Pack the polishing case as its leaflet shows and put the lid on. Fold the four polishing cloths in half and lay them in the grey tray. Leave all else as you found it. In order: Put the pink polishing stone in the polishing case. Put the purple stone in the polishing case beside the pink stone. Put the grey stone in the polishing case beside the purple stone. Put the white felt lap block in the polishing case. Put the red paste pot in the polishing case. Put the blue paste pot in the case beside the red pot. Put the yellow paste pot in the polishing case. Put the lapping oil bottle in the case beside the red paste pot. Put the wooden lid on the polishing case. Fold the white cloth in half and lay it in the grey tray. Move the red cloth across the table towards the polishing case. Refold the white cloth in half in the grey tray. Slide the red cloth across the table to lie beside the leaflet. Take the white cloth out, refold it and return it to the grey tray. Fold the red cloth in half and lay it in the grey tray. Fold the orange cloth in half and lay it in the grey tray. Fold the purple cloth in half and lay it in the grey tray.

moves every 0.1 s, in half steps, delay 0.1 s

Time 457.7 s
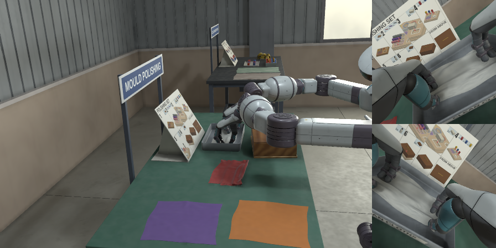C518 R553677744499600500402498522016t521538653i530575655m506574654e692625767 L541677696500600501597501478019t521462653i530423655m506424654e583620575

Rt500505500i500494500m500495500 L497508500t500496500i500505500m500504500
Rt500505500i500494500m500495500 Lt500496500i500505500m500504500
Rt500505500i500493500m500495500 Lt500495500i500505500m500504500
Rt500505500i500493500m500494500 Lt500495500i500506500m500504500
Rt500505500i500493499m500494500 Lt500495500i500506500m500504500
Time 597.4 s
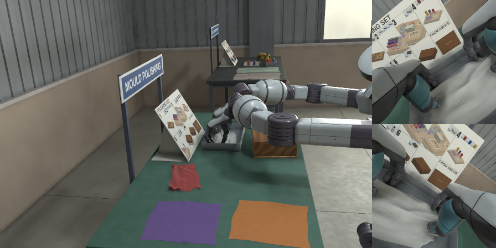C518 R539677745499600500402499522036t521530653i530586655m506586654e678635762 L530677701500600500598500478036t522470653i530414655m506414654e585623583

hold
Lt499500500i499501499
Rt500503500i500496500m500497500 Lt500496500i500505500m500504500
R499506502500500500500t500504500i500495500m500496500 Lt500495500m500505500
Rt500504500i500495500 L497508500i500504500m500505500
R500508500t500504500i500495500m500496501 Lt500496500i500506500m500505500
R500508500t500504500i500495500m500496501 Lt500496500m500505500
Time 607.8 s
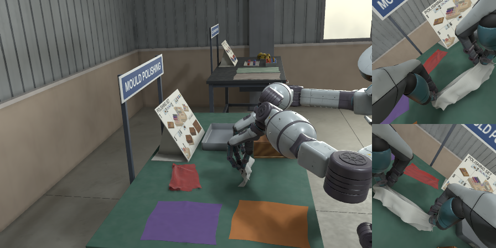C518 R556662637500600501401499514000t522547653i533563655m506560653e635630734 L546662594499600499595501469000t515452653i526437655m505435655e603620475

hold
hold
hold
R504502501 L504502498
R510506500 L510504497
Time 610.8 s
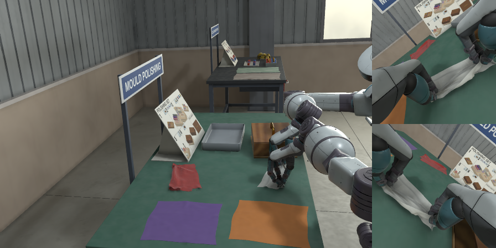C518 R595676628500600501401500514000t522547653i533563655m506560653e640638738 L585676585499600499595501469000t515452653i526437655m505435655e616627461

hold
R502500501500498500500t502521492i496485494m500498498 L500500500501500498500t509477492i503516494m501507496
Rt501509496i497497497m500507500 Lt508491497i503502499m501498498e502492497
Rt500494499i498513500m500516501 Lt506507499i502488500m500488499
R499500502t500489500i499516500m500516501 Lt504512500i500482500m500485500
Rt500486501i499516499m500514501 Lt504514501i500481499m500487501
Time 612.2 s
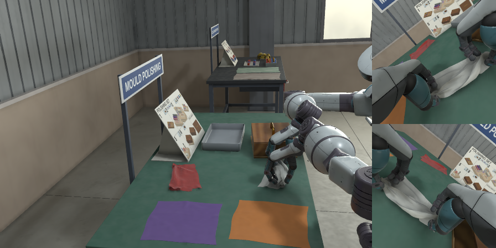C518 R595676628500600501401500513024t521536653i530580655m506580654e641638738 L585676585500600500595500469024t521464653i530420655m506419654e616626461

R500492500 L498486499
R498484499 L493478500
R497480500500500497500 L487476501500500497500
R493478500499500494500 L481478503499500494500
R487480501499500492500e496480499 L471482504497500493500
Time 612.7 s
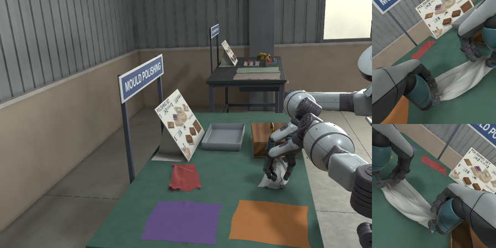C518 R595673628501600500401501513024t521536653i530580655m506580654e640637738 L584672585501600500595499469024t521464653i530420655m506419654e616624461

R483484500499500492500 L465490505496500492500
R480490501499500492500 L462496505497500490500
R481496499499500492500 L464498506499500492500
R483496500500500493500 L465498505499500494500
R486498500499500494500 L473498503498500496500
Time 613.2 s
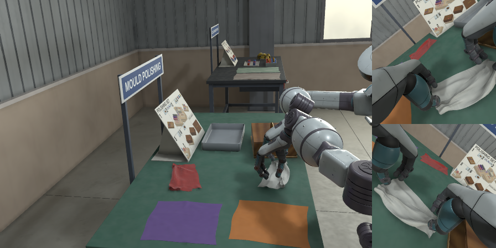C518 R591670628508600499401508513024t521536653i530580655m506580654e639634737 L576670586508600497595491469024t521464653i530420655m506419654e612623465

R490498500 L481500503498500496500
R494500501500500497500
hold
hold
hold
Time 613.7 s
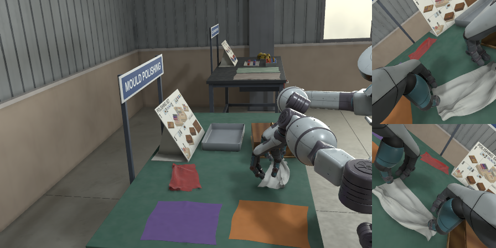C518 R589670628511599499401511513024t521536653i530580655m506580654e638634736 L572670587510599496595489470024t521464653i530420655m506419654e610623467

R500504500t500503500i500496500m500497500 L497502500t500496500i500504500m500503500
R499506502t500504500i500495500m500496500 L496506502t500495500i500505500m500505500e499494502
R498510503t500504500i500495500m500495500 L493510503t500495500i500505500
R497510505500500497500t500504500i500494500m500495500 L493510503500500497500t500496500i500505500m500505500
R497512505t500504500i500494500m500495500 L492510504t500496500i500505500m500505500
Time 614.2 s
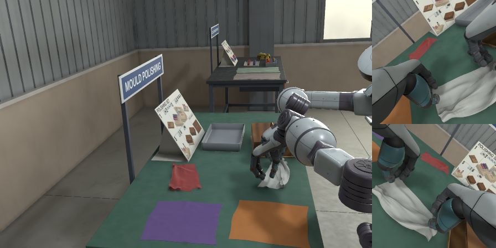C518 R589671629511599499401511513015t521540653i530575655m506576654e638635736 L572671587510599496595489470015t522459653i530425655m506424654e610622467

R496512502t500504500i500494500m500495500 L492510504t500496500i500506500m500505500
R496512502t500504500i500494500m500495500 L492512504t500496500i500506500m500505500
R496512502500500497500t500504500i500494500m500495500 L493512503500500497500t500496500i500506500m500505500
R497512505t500504500m500495500 L493512503t500496500i500505500m500505500
R497512505t500504500m500496500 L493510503t500496500m500504500
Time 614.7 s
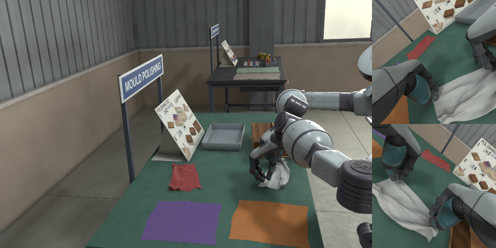C518 R588674629513599499402513513000t522546653i530566655m506568654e639636737 L570674588513599496594487470000t522453653i530433655m506432654e609624468

R498512503t500504500 L495512504m501500500
R499512502t500505500i500498500m500497500 L495512504498500499500t500494498i500505498m500502499
R499512502500500497500t500505500i500495499m500495500 L496514502t501486495i499510496m500505498
R499512502t500506500 L497512500t501485495i499511496
R500510500t500506498i500493498m500499499 L500512500t501493498i500506498m500501500
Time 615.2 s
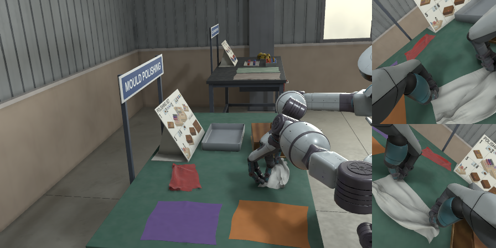C518 R587677630514599499402514513000t521550654i530564655m506562655e640638737 L568677589514599495594485470000t521449653i530436655m506437653e608625469

R501508498t501516494i499488495m501496497 L501510498t501500500i500502499m500498501
R500504500t502525490i498482493m501493496 Li500502499
Rt503526489i498482492 L500502500t501495498i500506498m500501500
Rt504525490 Lt502486495i499512496m500504498
Rm500494497 Lt503478491i499518493m501506497
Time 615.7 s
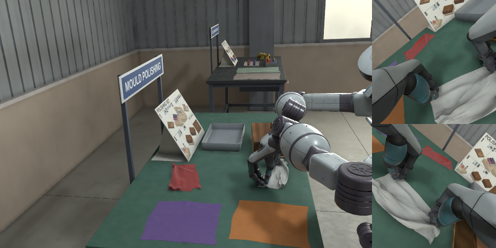C518 R587678630515599498402515513000t520552653i533560654m506560653e640639737 L568678589514599495594486470000t521449653i530436655m506437654e608626469

Ri495488495
R500502500
L500502500
L500504500
R500502500
R500504500i498486494
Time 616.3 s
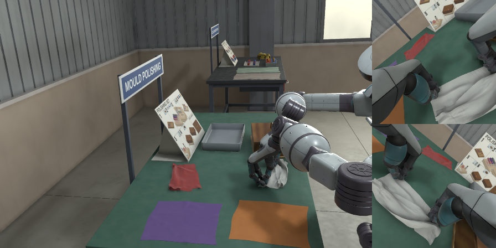C518 R587678630515599498402515513000t518554653i531559654m505560654e640639737 L568679589513599495594486470000t521448652i532438655m507439653e608626469

hold
hold
Ri494489495
hold
hold
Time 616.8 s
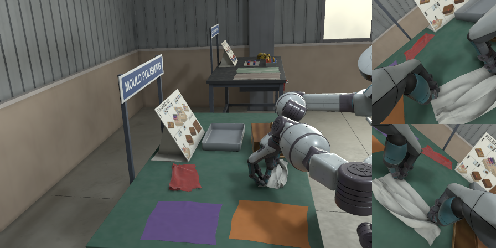C518 R588679630515599498402515513000t518555652i531558654m505561654e640639737 L568679589513599495594486470000t521448652i532438655m507439653e608626469

R497502500i499485493
R492502501 L496504502
R486504502i498486494 L490504503
R481502503i494491495 L483504503
R472502505 L478504504
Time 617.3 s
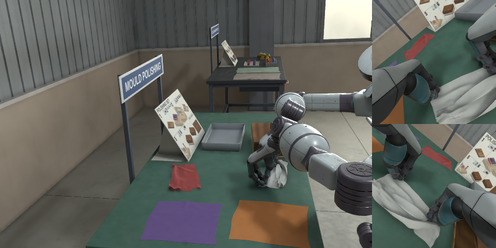C518 R586679630515599499402515513000t519556652i534556653m505561654e640640737 L568679589514599495594486470000t521448652i532439654m507439653e608626470

R467504506i496488494 L472504505
R464504506 L471504507
R463504508 L470504508
R461504507 L468504507
R461504507 L468504507
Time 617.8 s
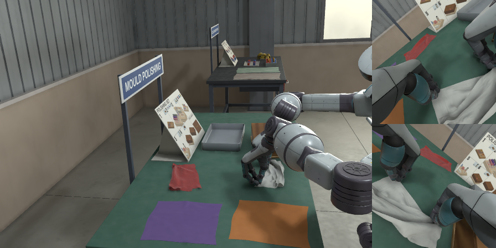C518 R578679632515599499402515513000t514556652i526559653m504563655e639640736 L562679590514599495594485470000t521448652i532439654m507439653e606627472

R461504507 L468504504
R461504510t509521492 L469504505
R461504510 L469504505
R461504510 L468504507
R463504508 L468504507
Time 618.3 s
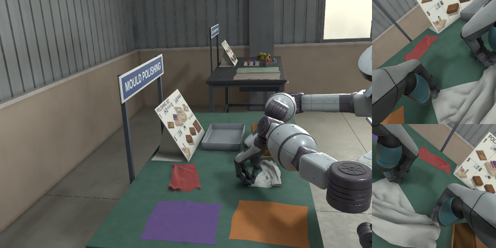C518 R569678634515599499402515513000t515556652i527559653m504563655e638640735 L555679592514599495594485470000t521448652i532440654m507439653e604627474

R463504508 L468504507
R463504508 L469504505
R463504508 L469504505
R463504508 L471504507
R465504508 L474504506
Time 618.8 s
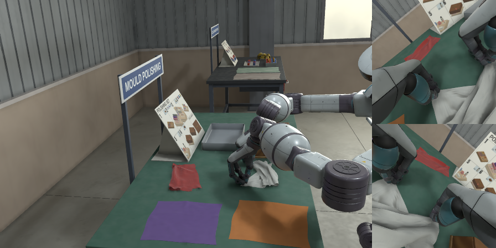C518 R561678636515599499402515513000t515556652i527559653m504563655e636640733 L548679593514599495594485470000t521448652i532439654m507439653e602628477

R471504507 L477504506
R479504505 L481504503
R485504504 L486506502
hold
hold
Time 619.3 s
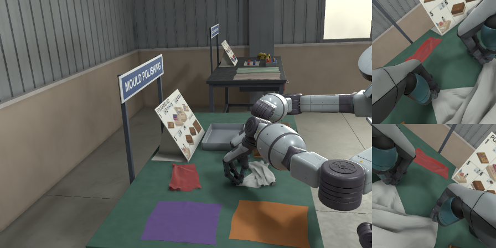C518 R555678637515599499402515513000t515556652i527558653m504563655e635640732 L544679594514599495594485470000t520448652i532440654m507439653e600628480

hold
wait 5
R493504503 L493504500
R488504504 L487506501
R481504503 L481506503
R475504504 L475504504
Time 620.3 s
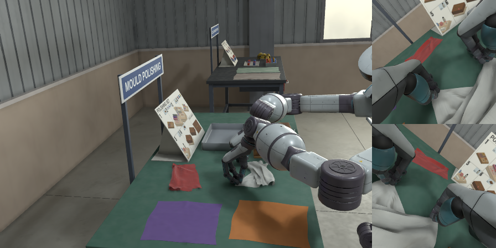C518 R554678637514599499402514513000t515556652i527558653m504563655e634640731 L542679594514599495594486470000t520448652i532440654m507439653e600628480

R469504505 L468506507
R463504508 L461506507
R458504507 L459506506
R457504509 L458506507
R458504507 L458504507
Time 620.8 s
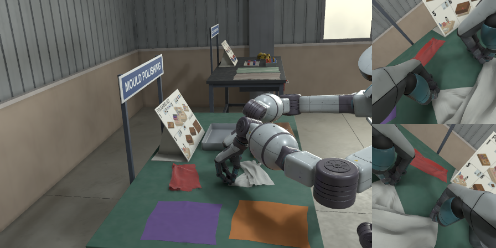C518 R546678639515599499402515513000t515556652i527558653m504564655e632640729 L535679596514599495594485470000t520448652i532440654m507439653e598629484

R458504507 L458504507
R458506507 L458506507
R458504507 L458504507
R459504510 L458504507
R457506509 L457504506
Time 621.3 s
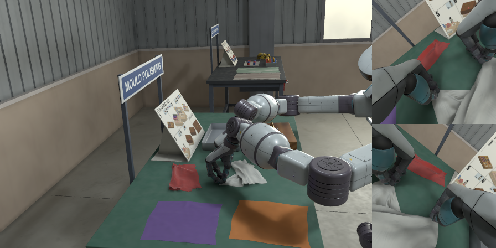C518 R536678641515599499402515513000t515556652i527558653m504564655e629641725 L525679597514599495594485470000t520448652i532440654m507439653e595630489

R460506509 L458504507
R460506509 L458504507
R463506508 L461504507
R467506506 L467504506
R475504504 L475504504
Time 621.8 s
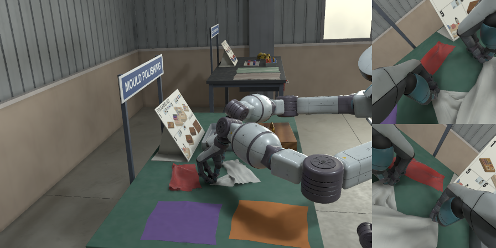C518 R527678642515599499402515513000t515556652i527558653m504564655e626640722 L516679599514599495594485470000t520448652i532440654m507439653e592630494

R481506503 L481506503
R488506504
hold
hold
hold
hold
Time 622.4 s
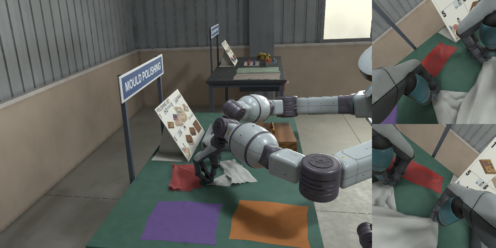C518 R524678643514599499402514513000t514556652i527558653m504564655e625640720 L513679599514599495594486470000t520448652i532440654m507439653e591631496

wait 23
R497504500 L496504499
R497498500 L496496499
R497490500 L497488500
R500478500 L502474501500498500500
R504468501500498500500 L510464502500496500500
R513468502500492500500 L528466502502490501500
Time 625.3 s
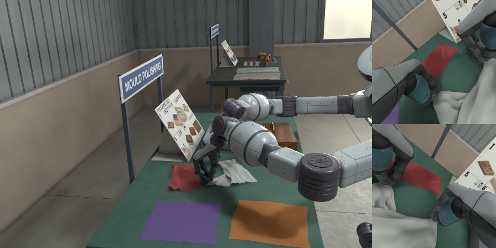C518 R523676643514599499402514513000t514556651i527558653m504564656e625639720 L513676600514599495594485470000t520448652i532440654m507439653e591630496

R519476504500486500500 L543478501500484500500
R524488504500482500500t507495502i503506502m502500499 L553490501500480500500t504483493i497510494m500503498e507486483
R525494503500482500500t506494501i504507502m501501499e517494524 L556496500498478499500t502490496i498504497m499501499
R525498503500482500500t505494501 L558500501498478499500t501498499i498500499m499498501
R525496503500482500500t504495501 L557498503498480499500t501502500i499499500m499498501
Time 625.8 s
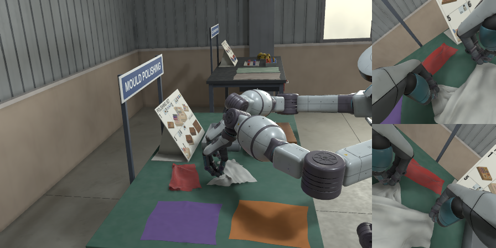C518 R529671644514599501401514500000t516556651i530560654m505566655e627638724 L525671600514599498598486485000t520447651i531437654m506438653e592627493

R525502506498482499500t503498500i501503501 L557500503500480500500m500498501
R525500503498480499500t503498500i501503501 L555498502501480498500t501501500
R524500504498480499500 L556500500500478497500i500501500
R525498503498482499500 L558498501498478499500
R524500504500482500500m500499500 L558498501498480499500e499494502
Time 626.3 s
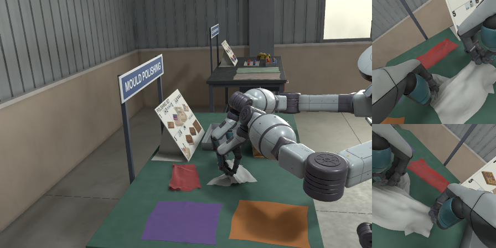C518 R535671645513599503402514484000t518553651i532564655m505566655e632638729 L539671600514599501599486503000t519449652i531435655m506436654e593627491

R527500504501482498500 L557498503498480499500e498492503
R528508502501482498500 L555504502500480497500m500501500
R527516504498484499500 L554514503500482497500t501499500
R522526503498488499500 L543524505498488499500
R517530504m500499499 L530530506498492499500
